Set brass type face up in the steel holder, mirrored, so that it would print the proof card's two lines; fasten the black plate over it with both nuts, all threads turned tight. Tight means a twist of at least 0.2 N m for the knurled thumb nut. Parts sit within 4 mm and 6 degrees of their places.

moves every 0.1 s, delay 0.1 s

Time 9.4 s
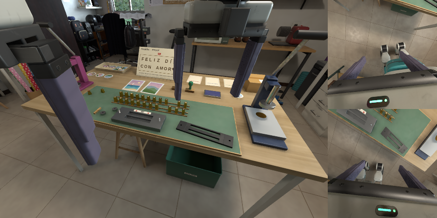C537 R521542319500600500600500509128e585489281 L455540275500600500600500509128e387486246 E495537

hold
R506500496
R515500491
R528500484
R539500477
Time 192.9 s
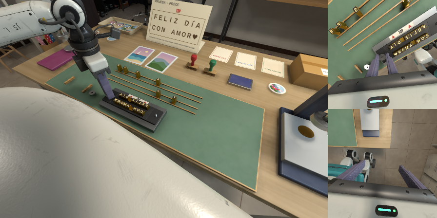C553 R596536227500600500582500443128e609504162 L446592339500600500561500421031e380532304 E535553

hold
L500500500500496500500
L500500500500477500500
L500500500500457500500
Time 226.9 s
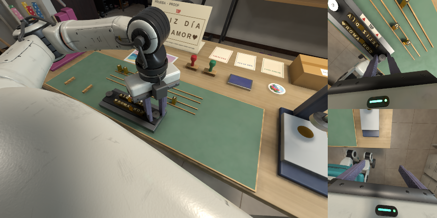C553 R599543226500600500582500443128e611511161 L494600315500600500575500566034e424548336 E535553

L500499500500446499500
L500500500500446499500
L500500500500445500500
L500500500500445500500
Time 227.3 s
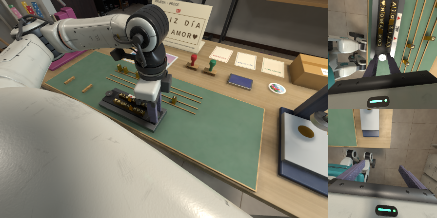C553 R596535227500600500582500443128e609503161 L491592315500600500502500600034e421541337 E535553

L500500500500445500500
L500500500500445500500e499495500
L500500500500445500500
L500500500500446500500
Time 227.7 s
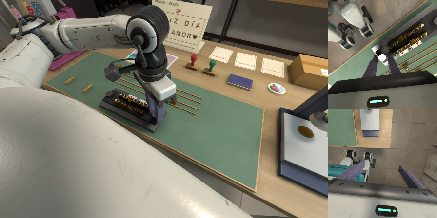C553 R599543226500600500582500443128e611510161 L494600315500600500435500576034e423548336 E535553

L500500500500446500500
L500500500500445500500
L500500500500445500500
L500500500500445500500
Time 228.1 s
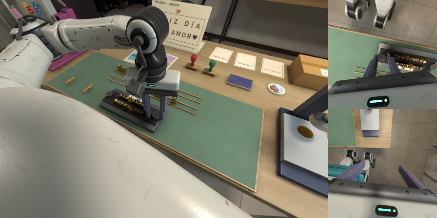C553 R599543226500600500582500443128e611511161 L494600315500600500400500493034e423548336 E535553

L500500500500445501500
L500500500500446501500
L500500500500450500500e500496500
L500500500500468500500
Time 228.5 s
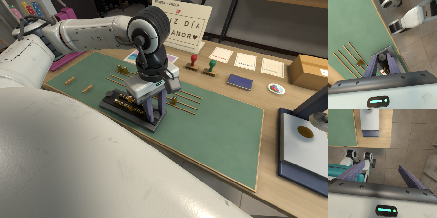C553 R599543226500600500582500443128e611511161 L494600315500600500436500423034e423547336 E535553

hold
L500500500500498500500
L500500500500500500466
hold
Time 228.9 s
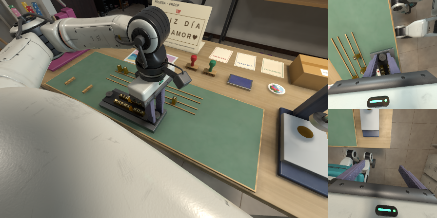C553 R599543226500600500582500443128e611511161 L494600315500600500444500417034e423547336 E535553

hold
hold
L500500500
hold
L500500500500504500500
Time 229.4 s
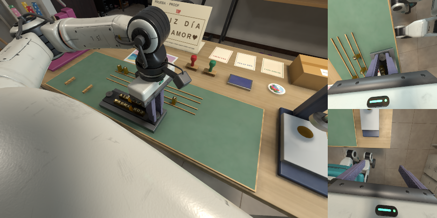C553 R599543226500600500582500443128e611511161 L494600315500600500444500417025e423547336 E535553

L500500500500523500500
L500500500500544500500
L500500500500553500500
L500500500500554500500
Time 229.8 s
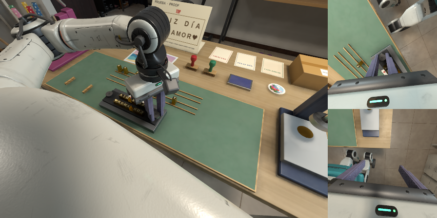C553 R599543226500600500582500443128e611511161 L494600315500600500409500458025e424548336 E535553

L500500500500555500500
L500500500500555500500
L500500500500555500500e499498500
L500500500500555500500
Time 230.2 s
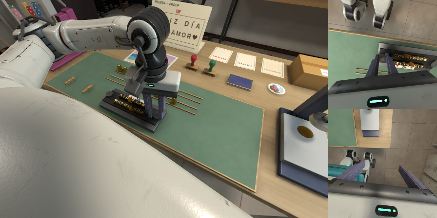C553 R599543226500600500582500443128e611511161 L494600315500600500404500529025e424548336 E535553

L500500500500555500500
L500500500500554500500
L500500500500554500500
L500500500500555500500
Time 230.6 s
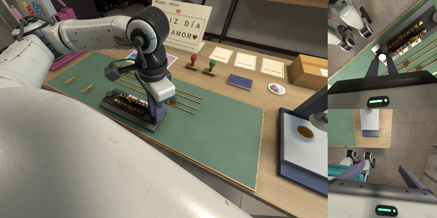C553 R599543226500600500582500443128e611511161 L494600315500600500466500594025e423548336 E535553

L500500500500555500500
L500500500500555500500e499498500
L500500500500555500500
L500500500500555500500
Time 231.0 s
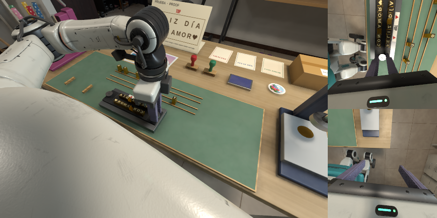C553 R599543226500600500582500443128e611511161 L494600315501600500547500588025e423548336 E535553

L500500500500555501500
L500500500500555501500
L500500500500554500500
L500500500500554500500e499498500
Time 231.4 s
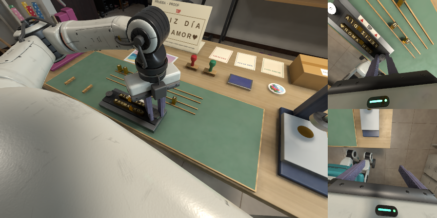C553 R599543226500600500582500443128e611511161 L494600315500600500597500526025e424549336 E535553

L500500500500555500500
L500500500500555500500
L500500500500555500500
L500500500500555500500
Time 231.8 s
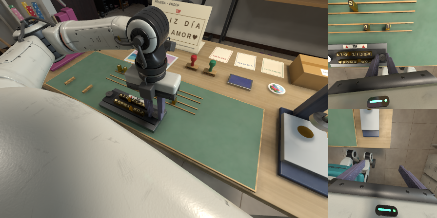C553 R599543226500600500582500443128e611511161 L494600315500600500589500455025e423549336 E535553

L500500500500555500500
L500500500500555500500
L500500500500555500500e501498500
L500500500500551500500
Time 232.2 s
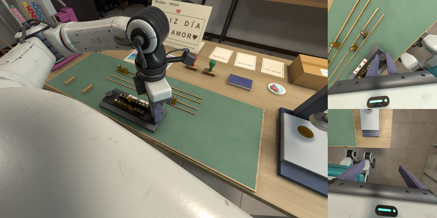C553 R599543226500600500582500443128e611511161 L494600315500600500527500404025e424550336 E535553

L500500500500531500500
L500500500500511500500
hold
hold
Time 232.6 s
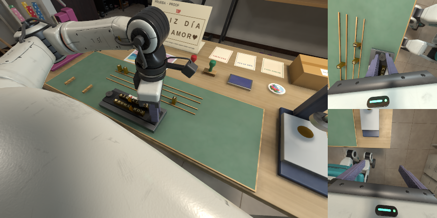C553 R599543226500600500582500443128e611511161 L494600315500600500488500401025e424549336 E535553

L500500500500500500510
L500500500500500500509
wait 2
L500500500500496500500
L500500500500477500500
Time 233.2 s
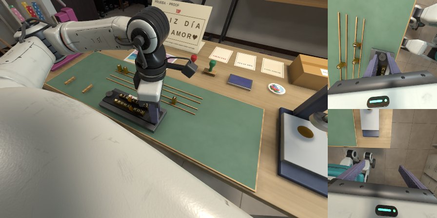C553 R599543226500600500582500443128e611511161 L494600315500600500489500401034e424549336 E535553

L500500500500456500500
L500500500500447500500
L500500500500446500500
L500500500500445500500e500496500
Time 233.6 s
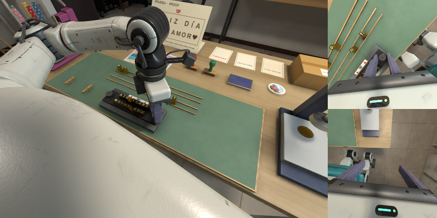C553 R599543226500600500582500443128e611511161 L494600315500600500551500414034e424550336 E535553

L500500500500445500500
L500500500500445500500
L500500500500445500500
L500500500500446500500
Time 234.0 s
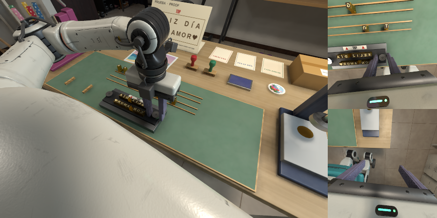C553 R599543226500600500582500443128e611511161 L494600315500600500598500480034e424549336 E535553

L500500500500446500500
L500500500500445500500
L500500500500445500500e499497500
L500500500500445499500
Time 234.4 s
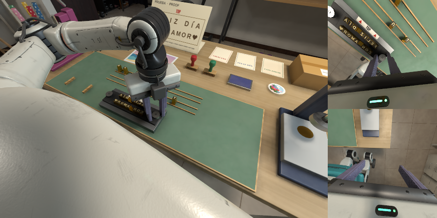C553 R599543226500600500582500443128e611511161 L494600315500600500581500558034e424549336 E535553

L500499500500445499500
L500500500500445500500
L500500500500446500500
L500500500500446500500
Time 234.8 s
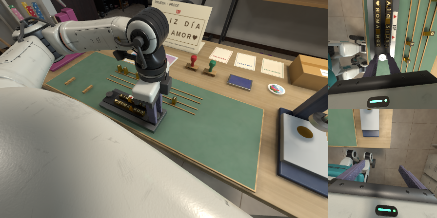C553 R599544226500600500582500443128e611511161 L494601315500600500512500599034e423549336 E535553

L500500500500445500500e501496500
L500500500500445500500
L500499500500445500500
L500500500500445500500
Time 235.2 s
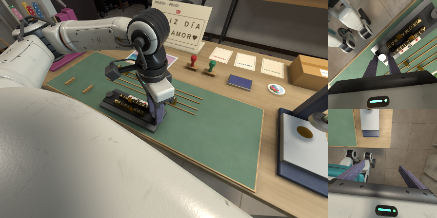C553 R599544226500600500582500443128e611511160 L494601315500600500435500576034e423548336 E535553

L500500500500445500500
L500500500500446500500
L500500500500446500500e501497500
L500500500500445500500
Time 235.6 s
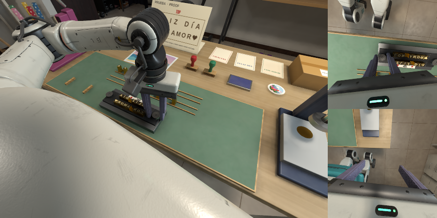C553 R599544226500600500582500443128e611511160 L494601315500600500400500504034e423548336 E535553

L500500500500445500500
L500500500500445500500
L500500500500449500500
L500500499500469500500
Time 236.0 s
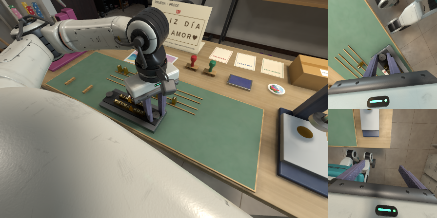C553 R599544226500600500582500443128e611511160 L494600315500600500423500436034e423548336 E535553

L500500500500489501500
L500500500
L500500500500500500466
hold
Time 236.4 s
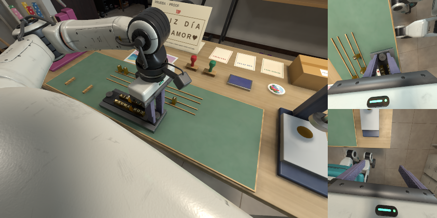C553 R599544226500600500582500443128e611511161 L494600315499600500444500417034e424548336 E535553

hold
hold
hold
hold
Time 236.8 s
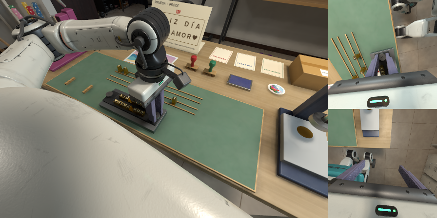C553 R599544226500600500582500443128e611511160 L494600315500600500444500417026e423548336 E535553

L500500500500504500500
L500500500500522500500
L500500500500541500500e500498500
L500500500500550500500
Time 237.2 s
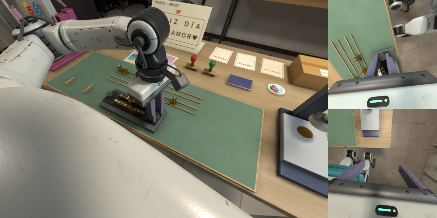C553 R599544226500600500582500443128e611511160 L494600315500600500433500426026e423548336 E535553

L500500500500552500500
L500500500500552500500
L500500500500552500500
L500500500500552500500
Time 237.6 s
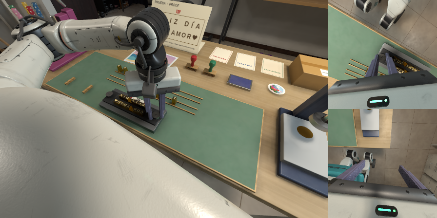C553 R599544226500600500582500443128e611511160 L494600315500600500400500503026e423548336 E535553

L500500500500552500500
L500500500500552500500e500498500
L500500500500552500500
L500500500500552500500
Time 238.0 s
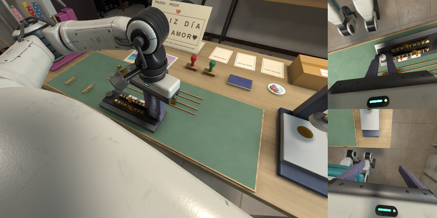C553 R599544226500600500582500443128e611511161 L494600315500600500425500566026e423548336 E535553

L500500500500553500500
L500500500500553500500
L500500500500550500500
L500500500500538500500
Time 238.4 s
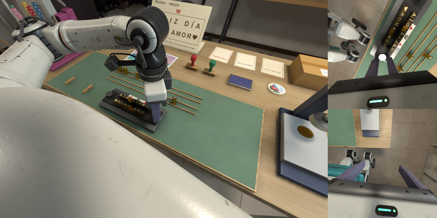C553 R599543226500600500582500443128e611511161 L494600315500600500502500600026e423549336 E535553

L500500500500525500500e500497500
L500500500500519500500
L500500500500500500500
hold
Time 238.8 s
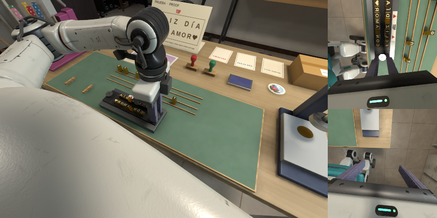C553 R599543226500600500582500443128e611511161 L494600315500600500536500593026e423548336 E535553

hold
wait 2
L500500500500502500500
L500500500500516500500
L500500500500529500500
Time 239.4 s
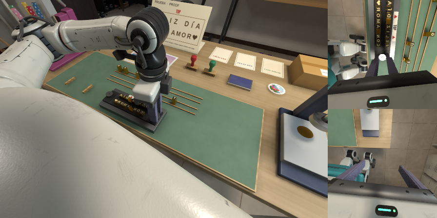C553 R599544226500600500582500443128e611511161 L494600315500600500534500594026e423549336 E535553

L500500500500523500500
hold
hold
hold
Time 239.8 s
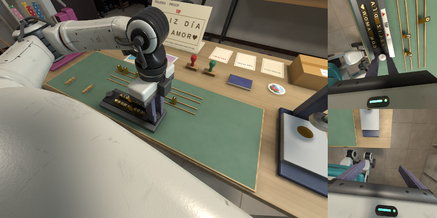C553 R599544226500600500582500443128e611511161 L494600315500600500556500583026e423549336 E535553

L500500500500518500500
L500500500500532500500
L500500500500524500500
hold
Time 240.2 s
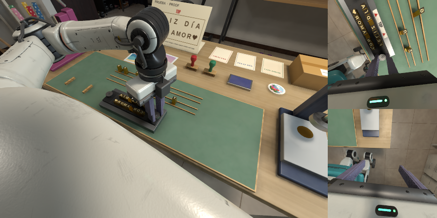C553 R599544226500600500582500443128e611511161 L494600315500600500576500565026e423549336 E535553

hold
hold
L500500500500518500500
L500500500500532500500
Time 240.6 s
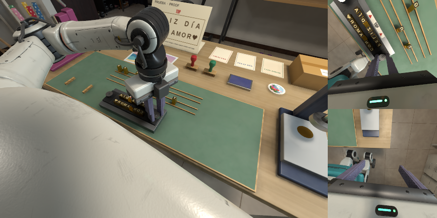C553 R599544226500600500582500443128e611511161 L494600315500600500580500560026e423549336 E535553

L500500500500523500500
L500500500500508500500
hold
hold
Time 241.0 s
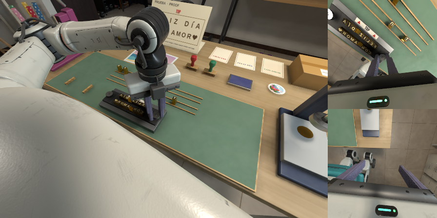C553 R599544226500600500582500443128e611511161 L494600315500600500593500536025e423549336 E535553

L500500500500500500511
hold
hold
hold
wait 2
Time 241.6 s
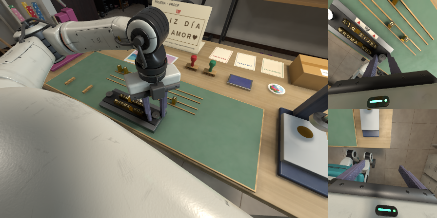C553 R599544226500600500582500443128e611511161 L494600315500600500593500536036e423549336 E535553

L500496500
L500490500
L500484500
L500479500e503486502
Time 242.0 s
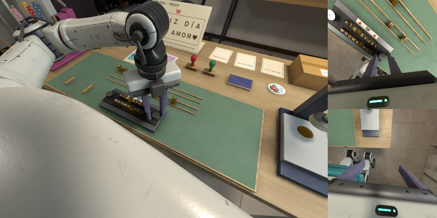C553 R599544226500600500582500443128e611511161 L494596315500600500593500536036e424548336 E535553

L500473499500500500540e504477502
Re500500500 L499465498500500500540e503470502
L497460495500500500540e503465499
L495457492500500501540e501464498
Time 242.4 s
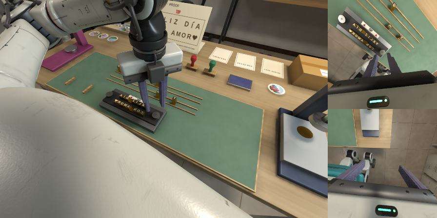C553 R599544226500600500582500443128e611511161 L493582314500600500593500536040e425536337 E535553

L495458490500500500540e500466496
L495464489500500500539e498471495
L495473491e498478495
L496481493e499485496
